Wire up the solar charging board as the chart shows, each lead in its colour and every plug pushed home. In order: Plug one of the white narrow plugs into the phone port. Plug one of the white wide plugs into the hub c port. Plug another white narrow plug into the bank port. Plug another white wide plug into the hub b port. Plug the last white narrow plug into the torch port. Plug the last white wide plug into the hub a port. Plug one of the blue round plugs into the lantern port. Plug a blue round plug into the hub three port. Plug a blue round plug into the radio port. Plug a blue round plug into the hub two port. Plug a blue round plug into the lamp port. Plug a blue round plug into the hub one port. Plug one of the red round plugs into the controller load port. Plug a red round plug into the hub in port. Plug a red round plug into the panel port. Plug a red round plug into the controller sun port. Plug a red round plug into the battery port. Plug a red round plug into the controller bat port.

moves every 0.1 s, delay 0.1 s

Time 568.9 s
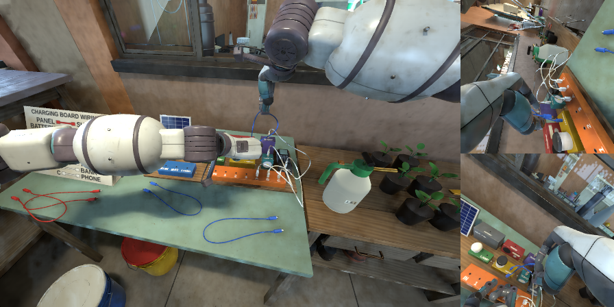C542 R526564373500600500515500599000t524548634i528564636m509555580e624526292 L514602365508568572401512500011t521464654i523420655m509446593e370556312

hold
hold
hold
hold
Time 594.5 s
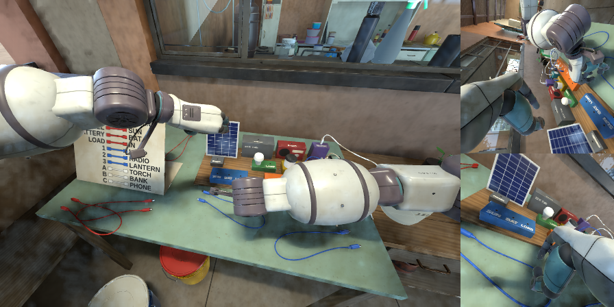C542 R517640334501600501543499590009t524538633i526579635m508554593e618566294 L487570355517568571401513511011t521464653i523420655m509445593e344536286

R499514500e498506500
R500512500e499506499
R500509500
R500507500
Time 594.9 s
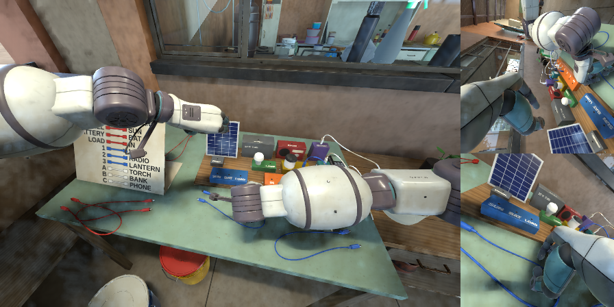C542 R517645334501600502543498590009t524538633i526579635m508554593e617568294 L487570354517568571401513511011t521464653i523420655m509445593e344536286

hold
hold
R501504500i500499501
R501507500t500504501i500496501
R500507500501500499500
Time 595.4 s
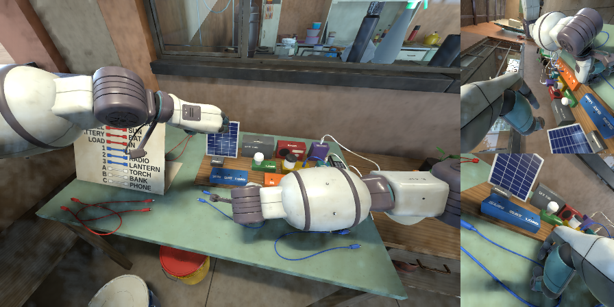C542 R517646334501600502543498590008t524538633i526578634m508554593e617569294 L487570355517568571401513511011t521464653i523420655m509445593e344536286

R500507499t500504501i500496501
Ri500496501
Rt500502501i500496501
Ri500496501
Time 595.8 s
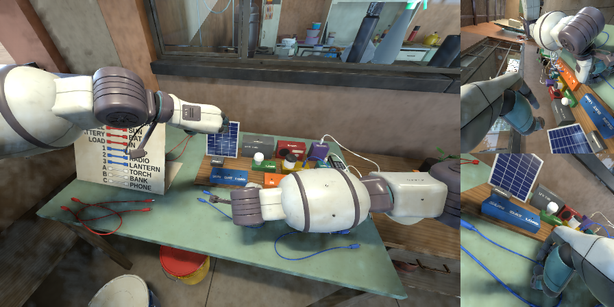C542 R516646334501600503543496590003t524541633i527574635m508554593e617570294 L487570355517568571401513511011t521464653i523420655m509445593e344536286

Rt500503501i500496501
Ri500496501
Rt500503501i500496501
Rt500503501i500496501
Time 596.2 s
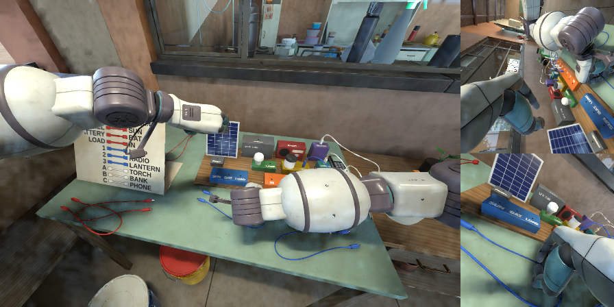C542 R516646334501600503543496590000t524543633i527569635m508554593e617570294 L487570355517568571401513511011t521464653i523420655m509445593e344536286

Rt500504501i500496501
R501505500i500496501
R501503500t500504500i500497500
R501501500t501504500i501497500
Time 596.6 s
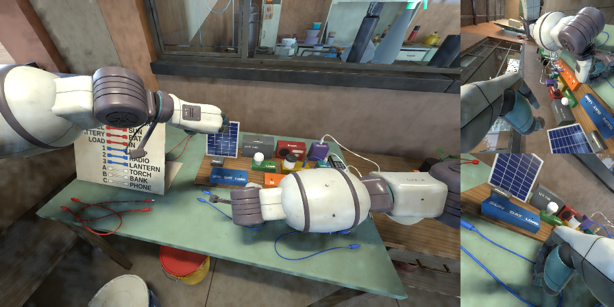C542 R516646334501600503543497590000t524547633i528565635m508554593e617570294 L487570355517568571401513511011t521464653i523420655m509445593e344536286

R501499500t500505500
R501496500t501501499i500499500m500500499
R500492500t501504498i500496498m500500497e500493502
R500487500t501505497i501495497m501499496e500491502
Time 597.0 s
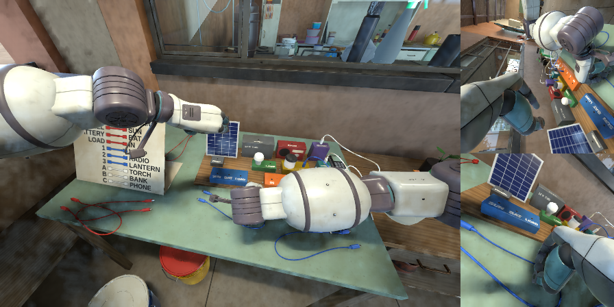C542 R517645334502600503543497590000t524548634i528565636m508554593e617569293 L487570354517568571401513511011t521464653i523420655m509445593e344536286

R500484500i501495497m501500496e501490502
R500481500m500500496e501489502
R500479500m500500496
R500485500m500500496
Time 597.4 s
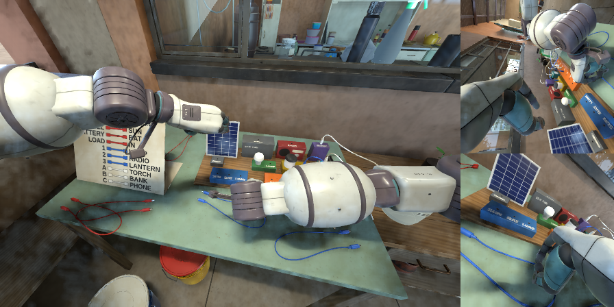C542 R517639334502600503543497590000t524548634i528564635m509554588e617565294 L487570354517568571401513511011t521464653i523420655m509445593e344536286

Rm500500496
Rm500500496
Rm500500496
Rm500501497
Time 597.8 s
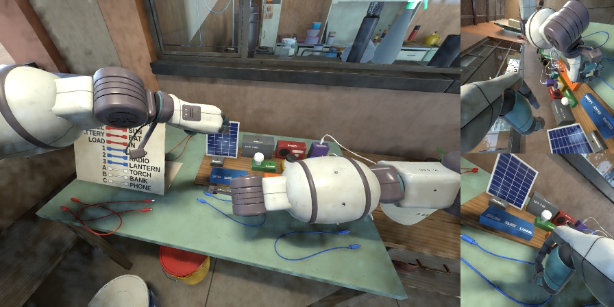C542 R517636334502600503543497590000t524548634i528564635m509554583e617564295 L487570355517568571401513511011t521464653i523420655m509445593e344536286

hold
R500499500m500501499
R500490500
R500476500
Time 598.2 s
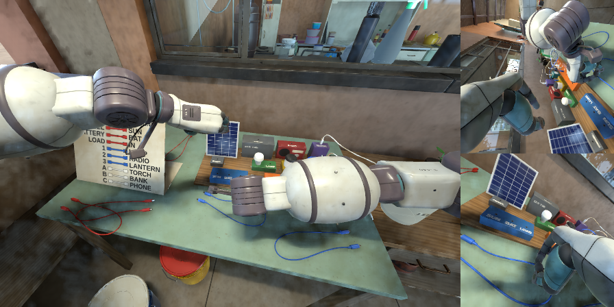C542 R517635334502600503543497590000t524548634i528564635m509555580e617564295 L487570355517568571401513511011t521464653i523420655m509445593e344536286

R500461500e502478503
R500452500e502472504
R500445500501499499500e503468504
R500443500502497499500e503468502
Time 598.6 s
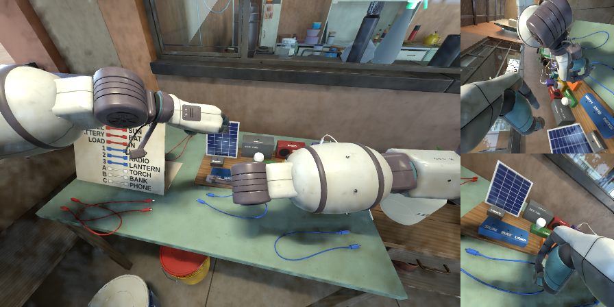C542 R517622334501600503543496590000t524548634i528564635m509555580e618556295 L487570355517568571401513511011t521464653i523420655m509445593e344536286

R501443501503496499500e504466500
R503443503504496499500e507466497
R505443505504496499500e506467495
R506443507504496498500e508468494
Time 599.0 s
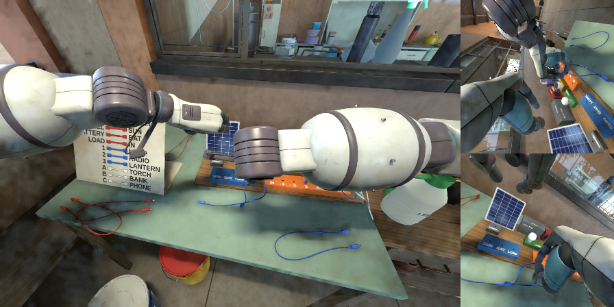C542 R518595335502600509538491592000t524548634i528564635m509555580e621539295 L487570355517568571401513511011t521464653i523420655m509445593e344536286

R507444509503496498500e510468492
R508444511503496499500e511467489
R510444513504495499500e511471487
R511446513504495499500e511472486
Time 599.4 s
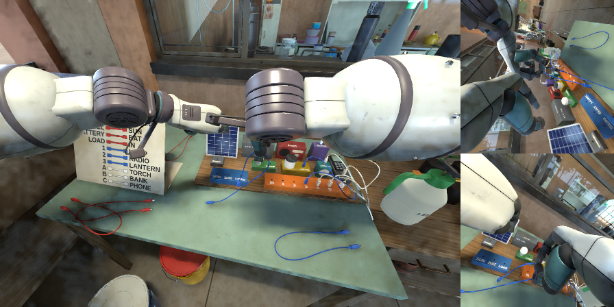C542 R520575338504599513533486593000t524548634i528564635m509555580e624530292 L487570355517568571401513511011t521464653i523420655m509445593e344536286

R512447514504496499500e510475486
R512445516504496499500e510476486
R513447516504496499500e509479486
R514446517504496499500e508479486
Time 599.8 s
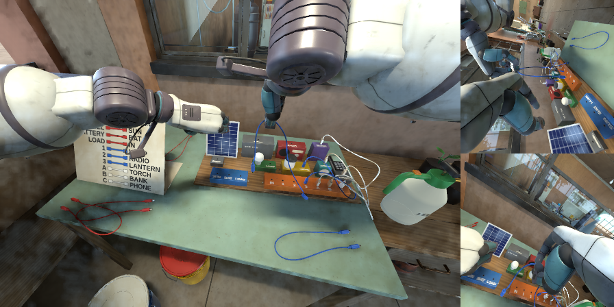C542 R525553344504598519527481594000t524548634i528564635m509555580e628519286 L487570355517568571401513511011t521464653i523420655m509445593e344536286

R513447516504495499500e508480486
R513447516504495499500e507482487
R513451515504496499500e505484489
R512455514504497499500e502486492
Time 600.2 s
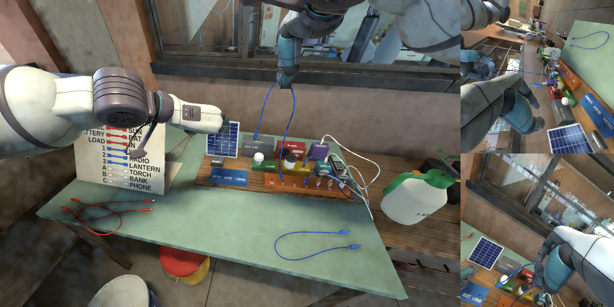C542 R530530351505597524520475595000t524548634i528564635m509555580e631511281 L487570355517568571401513511011t521464653i523420655m509445593e344536286

R509461512504497499500e503489493
R508467510503497500500e501490494
R506478507502498500500
hold
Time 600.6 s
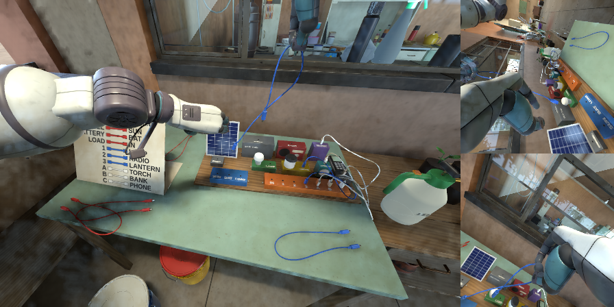C542 R534514356505596529515471594000t524548634i528564635m509555580e632505278 L487570354517569571401513511011t521464653i523420655m509445593e344536286

hold
hold
hold
hold
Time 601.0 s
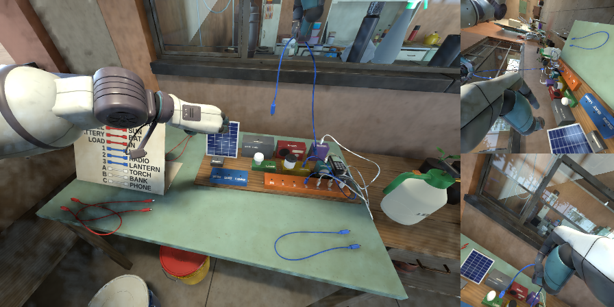C542 R535512357504595529515470594000t524548634i528564635m509555580e632505277 L487570355517568571401513511011t521464653i523420655m509445593e344536286

R503499505
R507499511
R511500517
R514500520 L503501501
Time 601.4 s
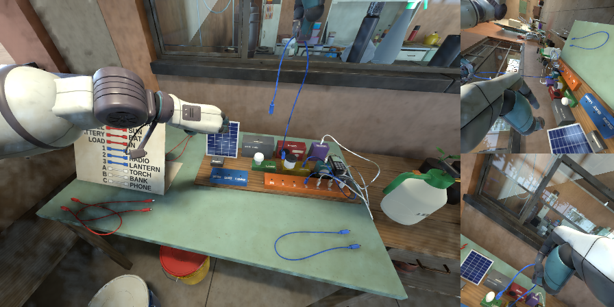C542 R537511360505595530515470594000t524548634i528564635m509555580e633506277 L487570355517568571401513511011t521464653i523420655m509445593e344536286

R515500521 L514501504
R516499523e503503498 L528503509500499500500
R519500528e503503498 L541504513500498500500
R523500534 L549505516500498500500
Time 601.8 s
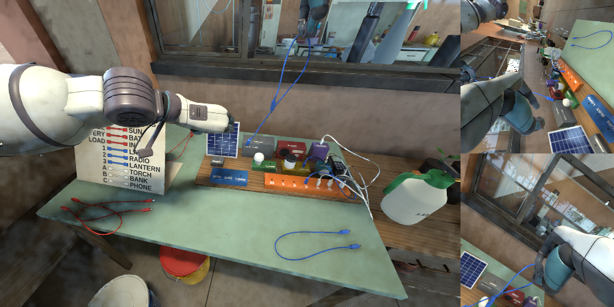C542 R542511367505596529515471594000t524548634i528564635m509555580e634508277 L492570356516568571401513510011t521464653i523420655m509445593e348537292

R526500537 L554505517500498500500
R526500539 L556505517500498500500e552506547
R525501538 L557505517501498500500e555505544
R524502537e498504504 L556505517501498500500e554506539
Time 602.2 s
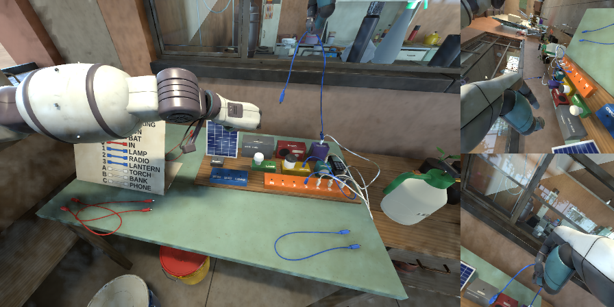C542 R552511381504596529515471595000t524548634i528564635m509555580e634510278 L513573362514569571401513507011t521464653i523420655m509445593e367539311

R523503534 L556505517501498500500e556507535
R521505530 L556505517501498500500e556507531
R518505525 L557506517500498500500e557507528
R515502522 L556505518500498499500e558506524
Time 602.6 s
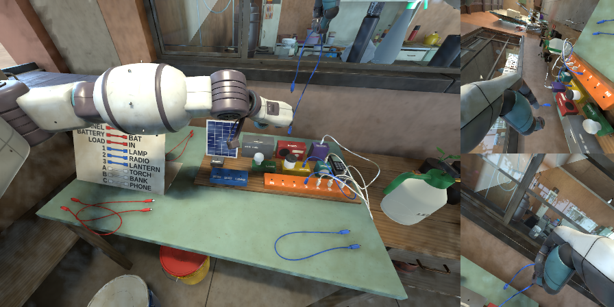C542 R562513395504596529515471595000t524548634i528564635m509555580e633512279 L536575369511569572401512504011t521464653i523420655m509445593e390541325

R511501518 L555506520501498499500e556507520
R509502514 L551509523501498500500e554508516
R507504511 L543513528e547509512
R506506509 L534517532e537509508
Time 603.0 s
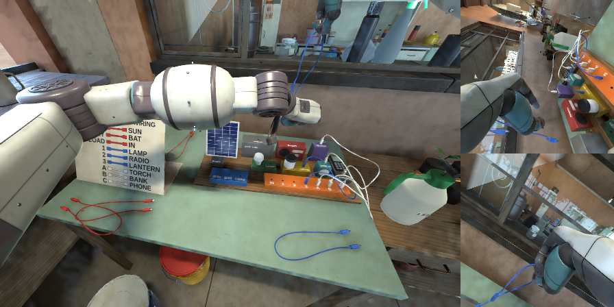C542 R567514403504596529515471594000t524548634i528564635m509555580e632513281 L558578377509569571401512501011t521464653i523420655m509445593e413543333

R503505505 L520519534501500499500e523511504
L510519532e514509502
L503517527e506511500
L501514521e505508500
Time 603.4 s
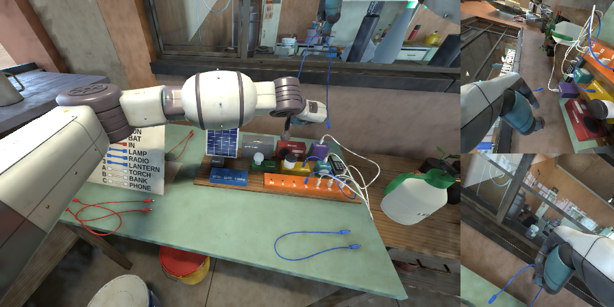C542 R569515405504595529515470594000t524548634i528564635m509555580e632514281 L568585390509569572401512500011t521464653i523420655m509445593e424546335

L500507514
hold
L500500501
hold
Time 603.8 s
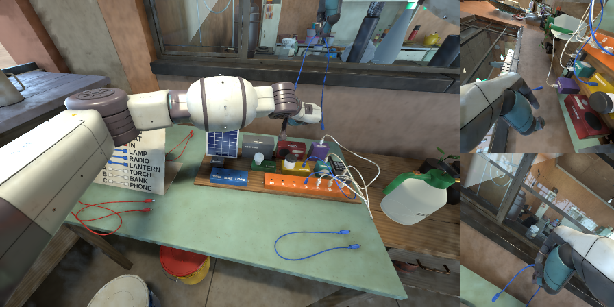C542 R569515405504595530515470594000t524548634i528564635m509555580e632514281 L569589396509569572401512501011t521464653i523420655m509445593e426549336

hold
hold
hold
hold
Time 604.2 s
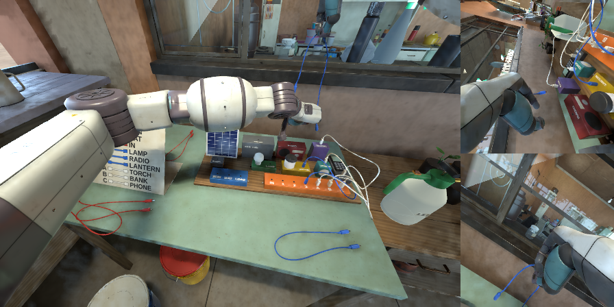C542 R569515405504595530515470594000t524548634i528564635m509555580e632514281 L569589396509569572401512501011t521464653i523420655m509445593e426549336

hold
hold
hold
hold
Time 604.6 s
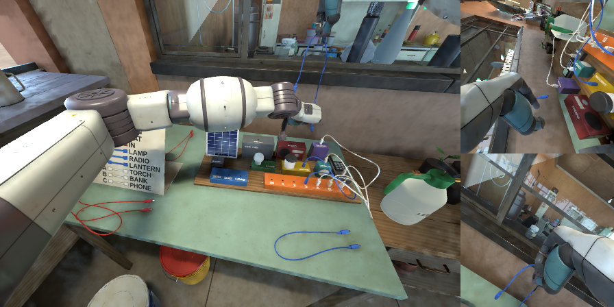C542 R569515405504595530515470594000t524548634i528564635m509555580e632514281 L569589396509569572401512501011t521464653i523420655m509445593e426549336

hold
hold
hold
hold
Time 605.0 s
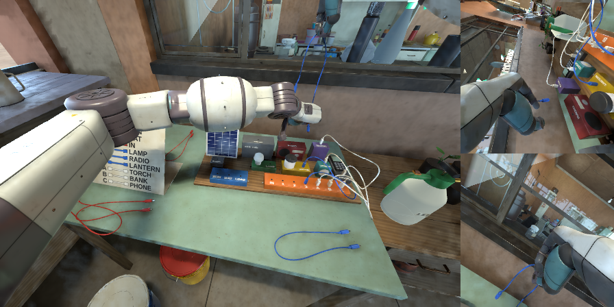C542 R569515405504595530515470594000t524548634i528564635m509555580e632514281 L569589396509569572401512501011t521464653i523420655m509445593e426549336

hold
hold
hold
hold
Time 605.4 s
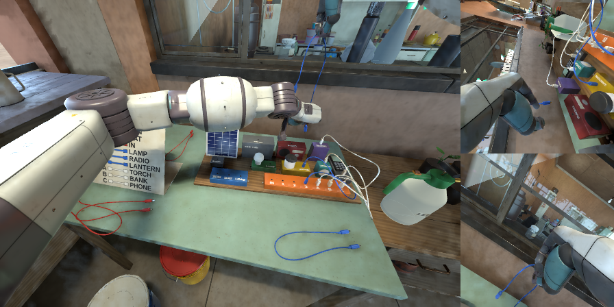C542 R569515405504595530515470594000t524548634i528564635m509555580e632514281 L569589396509569572401512501011t521464653i523420655m509445593e426549336

hold
hold
hold
hold
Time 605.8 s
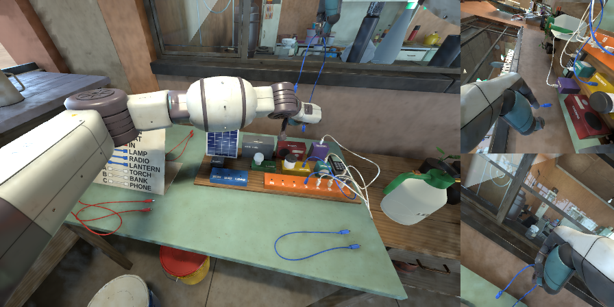C542 R569515405504595530515470594000t524548634i528564635m509555580e632514281 L569589396509569572401512501011t521464653i523420655m509445593e426549336

hold
hold
hold
hold
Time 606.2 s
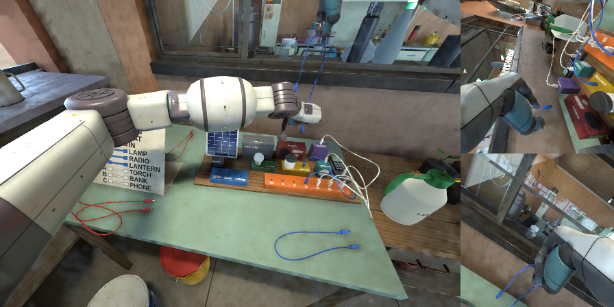C542 R569515405504595530515470594000t524548634i528564635m509555580e632514281 L569589396509569572401512501011t521464653i523420655m509445593e426549336

hold
hold
hold
hold
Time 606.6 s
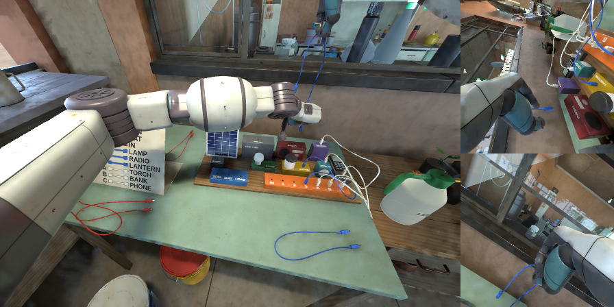C542 R569515405504595530515470594000t524548634i528564635m509555580e632514281 L569589396509569572401512501011t521464653i523420655m509445593e426549336

hold
hold
hold
hold
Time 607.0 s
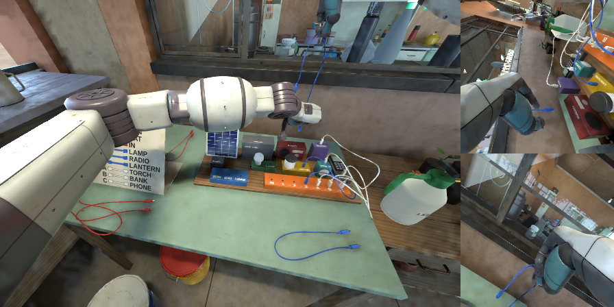C542 R569515405504595530515470594000t524548634i528564635m509555580e632514281 L569589396509569572401512501011t521464653i523420655m509445593e426549336

hold
hold
hold
hold
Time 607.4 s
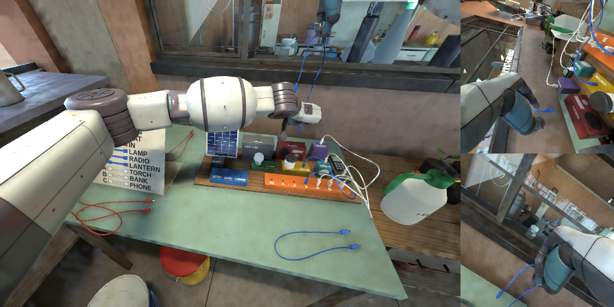C542 R569515405504595530515470594000t524548634i528564635m509555580e632514281 L569589396509569572401512501011t521464653i523420655m509445593e426549336

hold
hold
hold
hold
